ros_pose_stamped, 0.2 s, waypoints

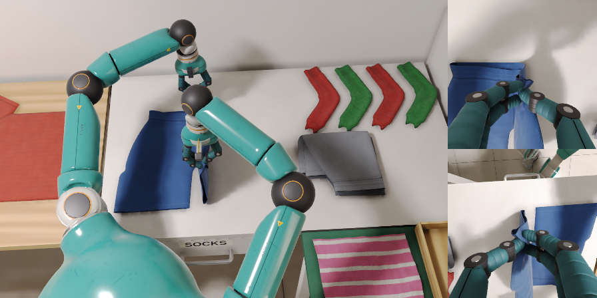R 412 120 194, 0 0 -100, -69 73 0, 0, tips 0 -5 142, 12 7 144, -12 8 145. L 630 346 119, 7 -7 -100, 68 -73 10, 0, tips 0 4 142, 12 -7 144, -12 -8 145. Base. Camera -172 -493 1377, 44 40 -80, 65 -76 -2
right_pose: {position: {x: 0.4124, y: 0.1204, z: 0.1941}, orientation: {x: -0.370, y: 0.929, z: 0.000, w: 0.000}}
right_gripper: {position: 0.0000}
right_thumb: {thumb_x: 0.0000, thumb_y: -0.0051, thumb_z: 0.1417}
right_index: {index_x: 0.0115, index_y: 0.0072, index_z: 0.1445}
right_middle: {middle_x: -0.0115, middle_y: 0.0082, middle_z: 0.1450}
left_pose: {position: {x: 0.6297, y: 0.3463, z: 0.1193}, orientation: {x: 0.929, y: 0.367, z: 0.021, w: 0.044}}
left_gripper: {position: 0.0000}
left_thumb: {thumb_x: 0.0000, thumb_y: 0.0044, thumb_z: 0.1416}
left_index: {index_x: 0.0115, index_y: -0.0069, index_z: 0.1443}
left_middle: {middle_x: -0.0115, middle_y: -0.0080, middle_z: 0.1446}
base: {forward: 0.0000, left: 0.0000, turn_left: 0.000}

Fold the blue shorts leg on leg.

right_pose: {position: {x: 0.4026, y: 0.1296, z: 0.1971}, orientation: {x: -0.370, y: 0.929, z: 0.000, w: -0.004}}
right_gripper: {position: 0.0006}
right_thumb: {thumb_x: 0.0000, thumb_y: 0.0098, thumb_z: 0.1334}
right_index: {index_x: 0.0115, index_y: -0.0052, index_z: 0.1389}
right_middle: {middle_x: -0.0115, middle_y: -0.0067, middle_z: 0.1379}
left_pose: {position: {x: 0.6243, y: 0.3511, z: 0.1228}, orientation: {x: 0.928, y: 0.367, z: 0.024, w: 0.055}}
left_thumb: {thumb_x: 0.0000, thumb_y: -0.0094, thumb_z: 0.1335}
left_index: {index_x: 0.0115, index_y: 0.0056, index_z: 0.1383}
left_middle: {middle_x: -0.0115, middle_y: 0.0055, middle_z: 0.1384}
